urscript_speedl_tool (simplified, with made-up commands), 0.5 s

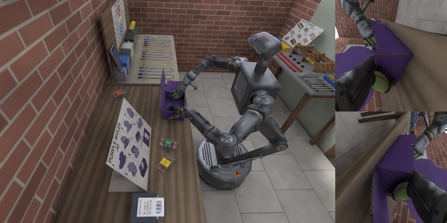R 72 883 1113, -74 66 8, -9 2 -100, 0, tips 18 40 124, 24 51 125, 5 52 124, -12 51 122, -28 51 109. L 51 879 890, -66 75 7, -10 0 -99, 13, tips 14 -33 123, 21 -62 124, 5 -61 124, -13 -59 122, -28 -62 109. Base. Camera 905, 3 68 73, 100 -4 0

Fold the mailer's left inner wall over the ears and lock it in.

right: speedl(in_tool([0.000, 0.000, 0.000, 0.00, 0.00, 0.00]), a=5)
right: rq_move(255)
right: set_thumb([0.000, 0.000, 0.000])
right: set_index([0.000, 0.000, 0.000])
right: set_middle([0.000, 0.000, 0.000])
right: set_ring([0.000, 0.000, 0.000])
right: set_little([0.000, 0.000, 0.000])
left: speedl(in_tool([-0.012, 0.001, -0.015, 0.20, 0.01, 0.01]), a=5)
left: rq_move(255)
left: set_thumb([-0.003, 0.000, 0.000])
left: set_index([0.000, 0.000, 0.000])
left: set_middle([0.000, 0.000, 0.000])
left: set_ring([0.000, 0.000, 0.000])
left: set_little([0.000, 0.000, 0.000])
set_base([0.000, 0.000, 0.000])
